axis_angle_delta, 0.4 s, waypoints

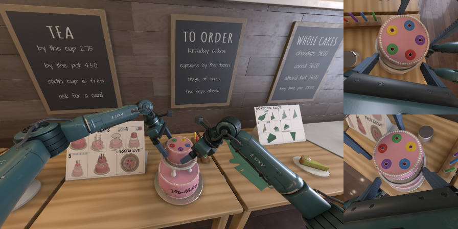R 519 10 223, 26 52 -81, 89 -46 -1, 110. L 545 118 226, 1 -49 -87, -100 -2 0, 110. Base. Camera 120 18 575, 90 17 -40, 19 -98 0

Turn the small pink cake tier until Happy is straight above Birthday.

right position: 2.6 -0.7 0.0; rotation: 0.04 0.00 1.00 25.7
left position: -2.4 -0.2 -0.3; rotation: -0.27 -0.07 0.96 24.3
base: 0.0 0.0 0.0
